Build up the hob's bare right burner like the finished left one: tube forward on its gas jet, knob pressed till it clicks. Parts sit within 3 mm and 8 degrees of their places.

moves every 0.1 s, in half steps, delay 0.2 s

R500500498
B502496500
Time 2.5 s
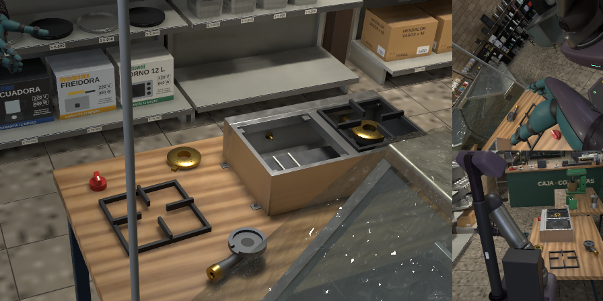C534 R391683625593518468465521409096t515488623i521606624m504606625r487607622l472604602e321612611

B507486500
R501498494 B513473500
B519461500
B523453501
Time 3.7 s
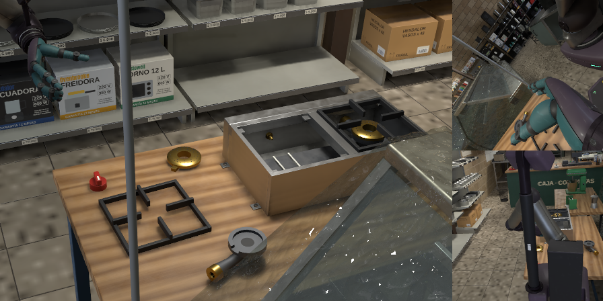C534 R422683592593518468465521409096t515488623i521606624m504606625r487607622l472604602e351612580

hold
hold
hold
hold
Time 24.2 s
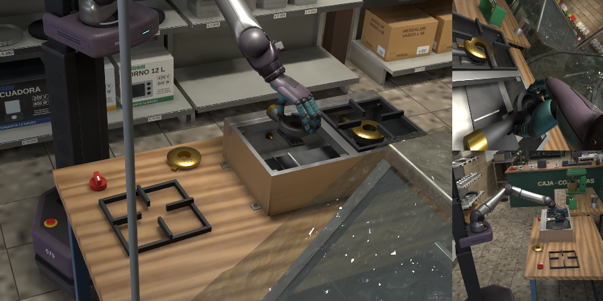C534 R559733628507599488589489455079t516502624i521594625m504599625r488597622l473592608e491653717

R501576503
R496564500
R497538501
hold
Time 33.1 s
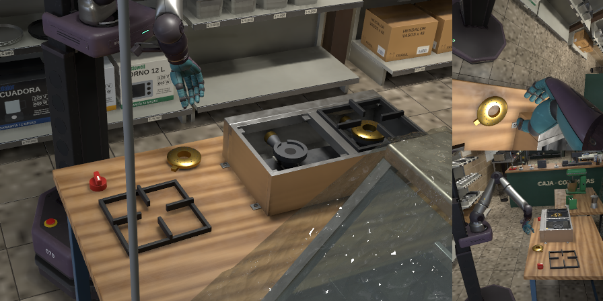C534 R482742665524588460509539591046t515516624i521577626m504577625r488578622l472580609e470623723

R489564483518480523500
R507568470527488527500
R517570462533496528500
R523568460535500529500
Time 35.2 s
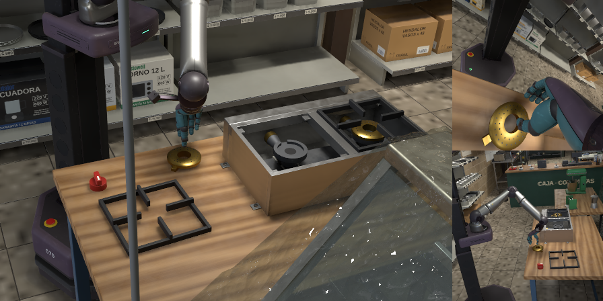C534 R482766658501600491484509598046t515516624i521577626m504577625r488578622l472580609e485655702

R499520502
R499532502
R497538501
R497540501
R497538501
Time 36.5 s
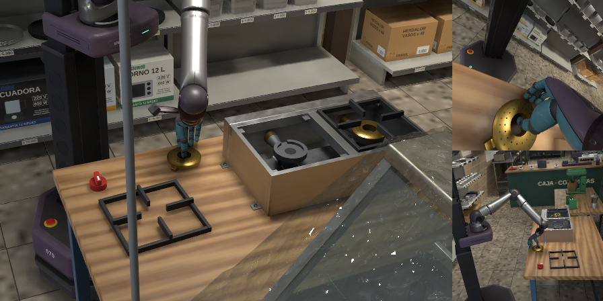C534 R482776658501600491484509598039t515519625i521574626m504574626r488575622l472576609e486662699

Rt500505500i500494500m500495500r500495500l500495500
Rt500505500i500494500m500494500r500495500l500495500
Rt500505500i500494500m500494500r500495500l500495500
Rt500500499i500499500m500494500r500495500l500495500
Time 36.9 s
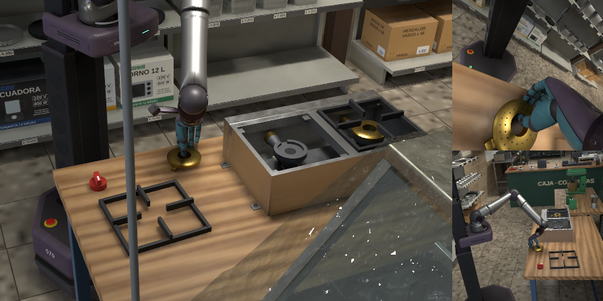C534 R482776658501600491484509598027t515525625i521567626m504567626r488569622l472570609e486662699

Rt501513496i499493497m500497498r500493500l500494500
Rt502525492i499487496m500495497
Rt503530489i499484494m500494496
Rt502523493i500487496m500494497
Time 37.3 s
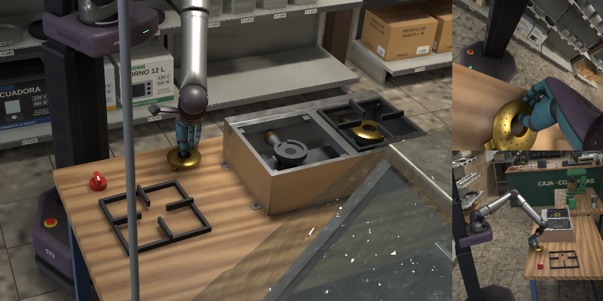C534 R482776658501600491484509598023t515526624i521564626m504564626r488562622l472563609e486662700

hold
Ri499486496r500496498
Rt502524492i499486495
hold
Rt503525491i499485495m501493498r500498499
Rt503526491
R497490501i499484495
R497478501t503528489m500492497
R498450499t503531487i499481493m500491496
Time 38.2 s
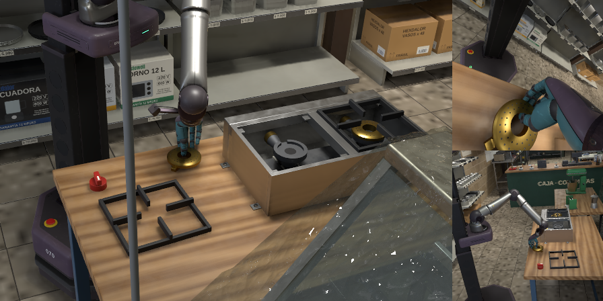C534 R482776658501600491484509598021t515528624i521564625m504564625r487558621l472561609e486662699

R500418500
R501388498498502499500
R503366499498504499500m501492497
R511358497498512499500
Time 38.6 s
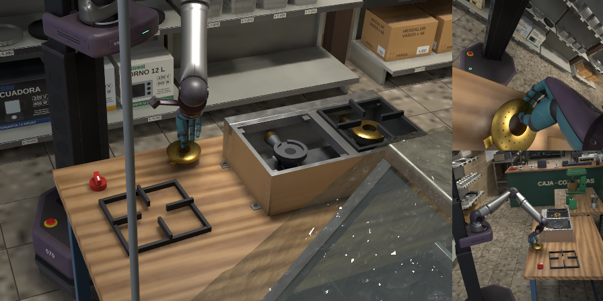C534 R482767658501600492484508598021t516528624i520565626m504564625r488558621l472561609e486658701

R524360492498520499500
R536380487501532498500
R548408482499540497500
R554438478500544496500
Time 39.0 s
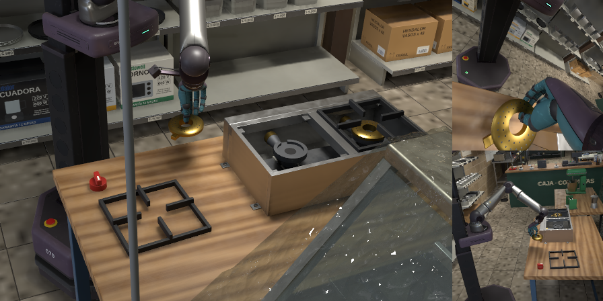C534 R485744657501600491492509599021t516528624i520565626m504564625r488558621l472561609e482644707

R557462477500546496500
R558480478500548496500
R558490478497548496500
R558494478497548496500
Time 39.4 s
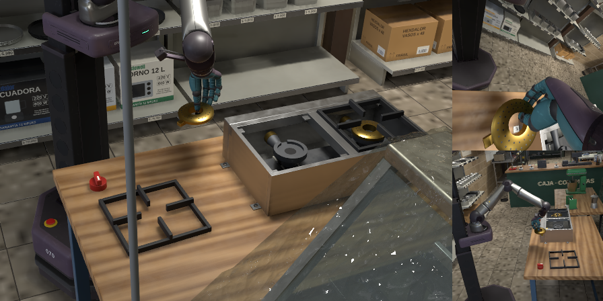C534 R494735653501600492518508598021t516528624i520565626m504564625r488557621l472561609e479640706

R558496478497548496500
R558496478498548495500
R558496478498548495500t501531487
R558494478498548495500
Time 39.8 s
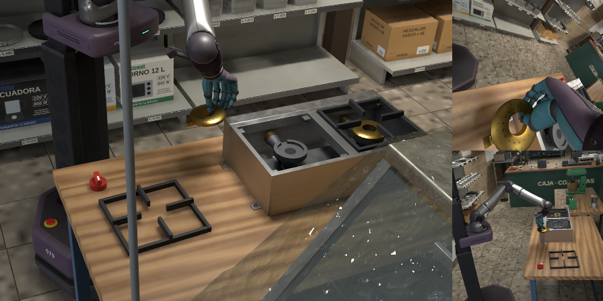C534 R505735649500600491545508589021t516528624i520565626m504564625r488557621l472561609e479642705

R558494478497548496500
R558494478497548496500
R558494478497548496500
R558494478497548496500
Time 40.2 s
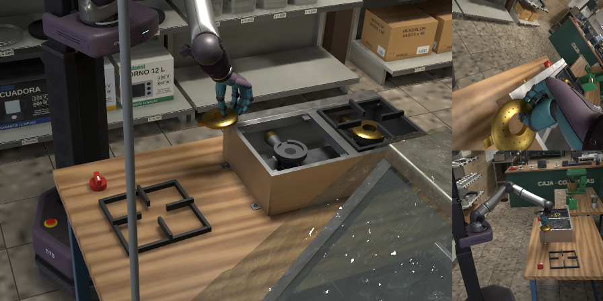C534 R515735645500600491568506573021t516528624i520565626m504564625r488557621l472561609e480644704

R558496478498548495500
R560496479500548496500
R558494478499548497500
R558494478499548497500
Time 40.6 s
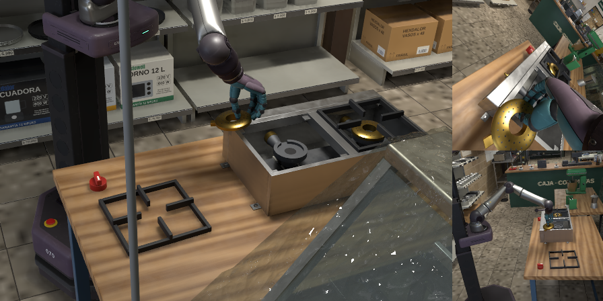C534 R525735641500600491586505551021t516528624i520565626m504564625r488557621l472561609e481645706

R558494478497548496500
R558494478497548496500t500531487r500500501
R558494478497548496500
R558494478499548497500
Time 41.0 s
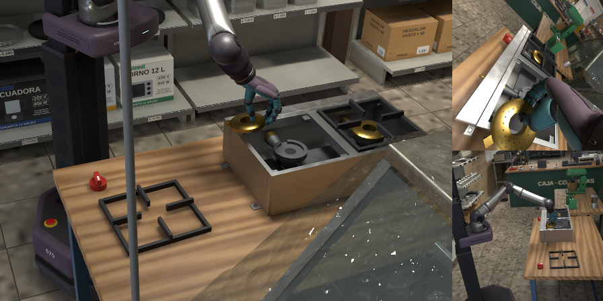C534 R535735637499600491597503524021t516528624i520565626m504564625r488558621l472561609e484647708

R557494480499548497500
R558494478497548496500
R558494478497548496500
R558494478497548496500
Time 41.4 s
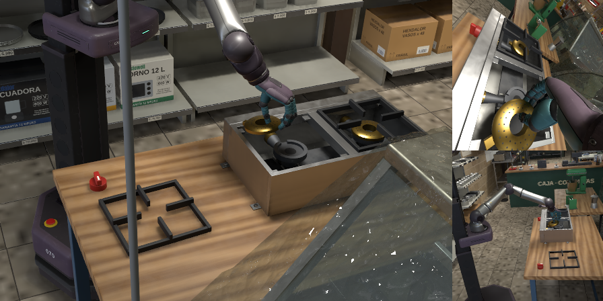C534 R546735633499600492600501496021t515528624i520565626m504564625r487559622l472561609e487650711

R558494478499548497500
R556502479499548497500
R553518480499546497500
R542536483499536497500
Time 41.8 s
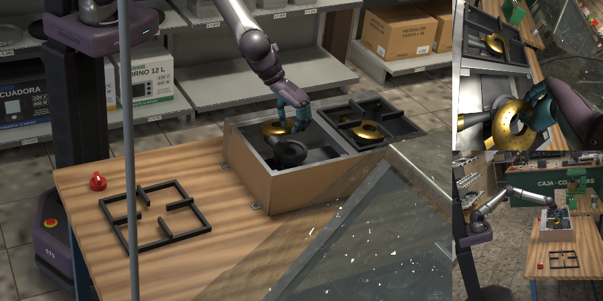C534 R556735629498600491595499468021t515528624i520565626m504564625r487559622l472561609e491656715

R528548490499524497500
R513544496
R503526499500506500500
hold
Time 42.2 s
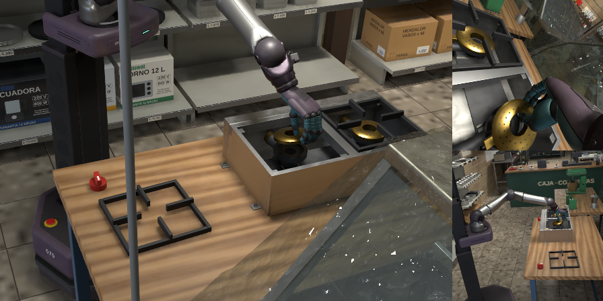C534 R563741627498600491587497450021t515528624i520565626m504564625r487559622l472561609e495666716

R496498500
hold
hold
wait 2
R495494502
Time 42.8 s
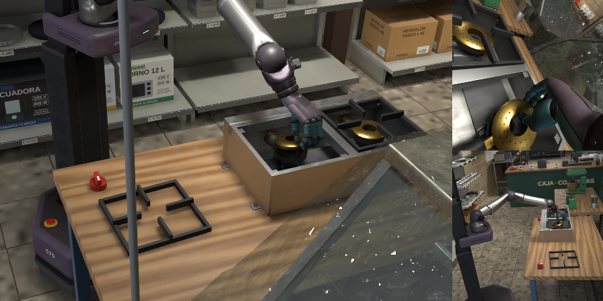C534 R564744627498600491586497449021t515528624i520565626m504564625r487559622l472561609e496669716

hold
R495492502
hold
R496494500
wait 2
R498506499509498509500
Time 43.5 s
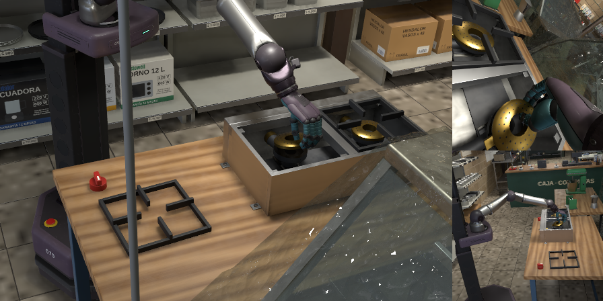C534 R563744627498600491586497449021t515528624i520565626m504564625r487559622l472561609e496668716

R501516498514498516500
R501522498512498515500
R497520501
R495510506
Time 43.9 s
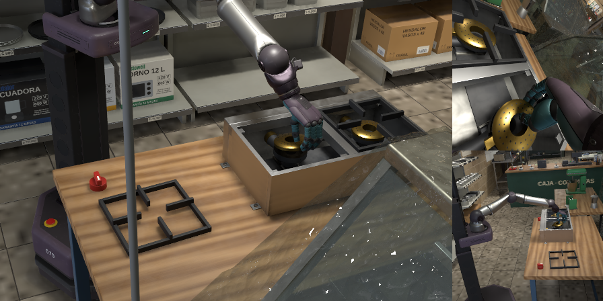C534 R564746627494600496586503449021t515528624i520565626m504564625r487559622l472561609e495671713

R494504508504500502500
R495502504509500505500
R498506499514500507500
R499508493520500510500
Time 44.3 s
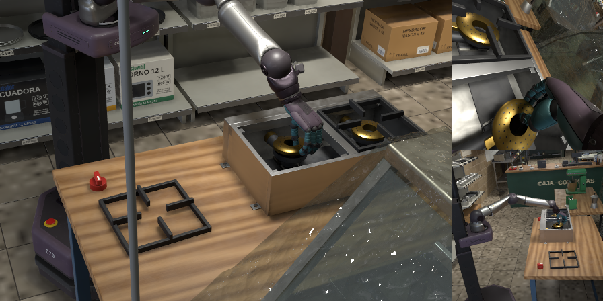C534 R563749627491600498586507450021t515528624i520565626m504564625r487559622l472561609e495674712

R498510495521500511500
R497506496
hold
hold
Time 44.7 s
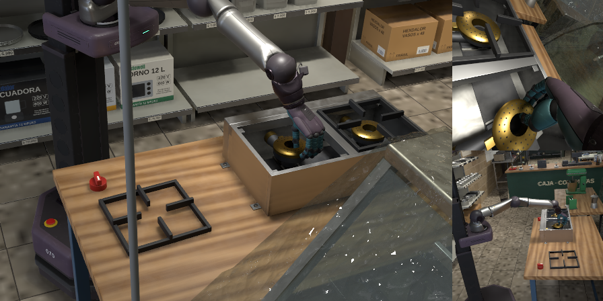C534 R564751627486599508586516451021t514528624i520565626m504565625r487559622l472561609e493679704

Rt502531488i500481493r500498499
R495498502502500501500
hold
R495500502t501516495i500490497m500496499r500499500
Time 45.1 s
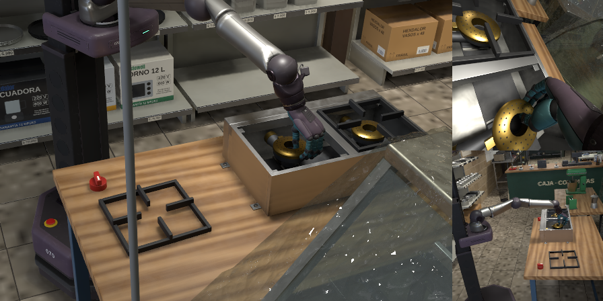C534 R564752627485598510586518451021t514528624i521564625m504564625r487559622l472561609e491681701

R496500500500500500500t500501500i499500500m499500500r500500501
Rt500498500i499503500m500502500r500502500l500502500
Rt500497500i499504500m500504500r500504500l500505500
Rt500491499i500510500m501511500r500512500l499514500
Rt501488500i500512500m500513500r500516500l498517500
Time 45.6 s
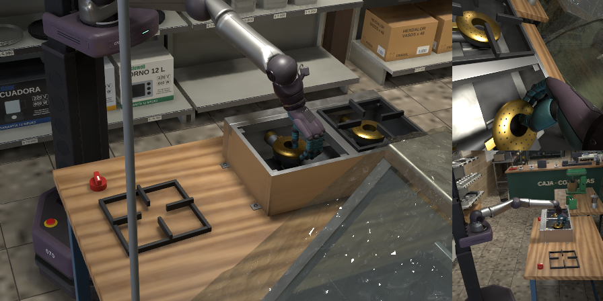C534 R564752627486598510586517451026t514526625i521567626m504566625r487560622l472562609e491681701

Rt501492500i500508500m500508500r500513499l500513500
Rr500508499l502506500
Rt500501500
Rt500501500l501500500
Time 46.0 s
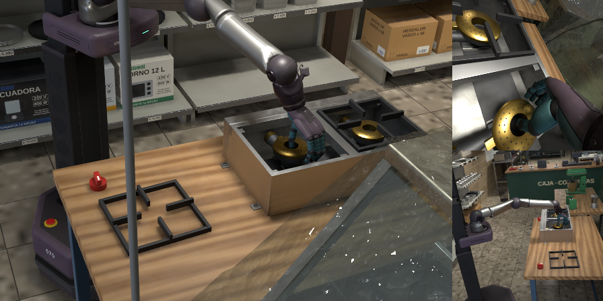C534 R564752627485598510586518451048t515515624i521578626m504578625r487576622l471579609e491681700

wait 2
R497472501
R497444501t500505500i500494500m500495500r500495500l500496500
R494408499
R485392494498502499500t500505500i500494500m500495500r500495500l500496500
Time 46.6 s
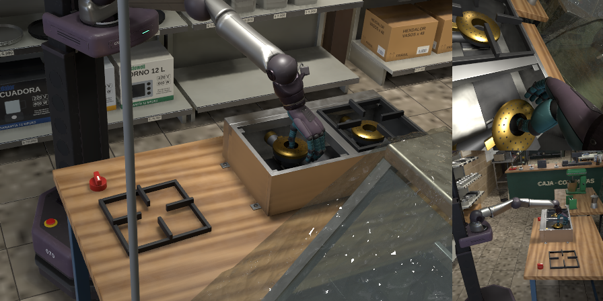C534 R564750627485598510586518451046t515516624i521578626m504578625r487578621l473579609e491681701

R465400484494506495500t500501500i500499500m500499500r500496500l500496500
R443420471488508492500t500508499i500495499m500498500
R416440457483512489500t500502500i500499500m500498500
R396450444480516487500t500509498i500494499m500497499
